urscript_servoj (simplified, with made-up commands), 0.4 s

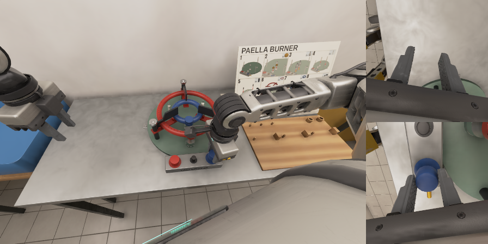R joints 62 62 -89 140 64 -85 -4, 260 -198 916, -1 1 -100, 99 -12 -1, 33. L joints 88 47 -85 105 89 -94 124, 435 193 1032, 0 0 -100, 91 -41 0, 38. Torso joints 475. Base. Head -22 52. Camera 110 -28 1342, 58 -23 -78, -37 -93 0
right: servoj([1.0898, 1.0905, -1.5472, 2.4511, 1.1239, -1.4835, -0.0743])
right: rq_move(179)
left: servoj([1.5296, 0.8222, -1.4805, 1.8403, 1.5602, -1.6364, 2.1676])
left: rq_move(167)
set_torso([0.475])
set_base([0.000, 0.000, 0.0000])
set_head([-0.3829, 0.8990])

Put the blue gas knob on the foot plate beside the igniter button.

right: servoj([1.0683, 1.0865, -1.5617, 2.4337, 1.0921, -1.4635, -0.0800])
right: rq_move(224)
set_base([0.000, 0.000, 0.0001])
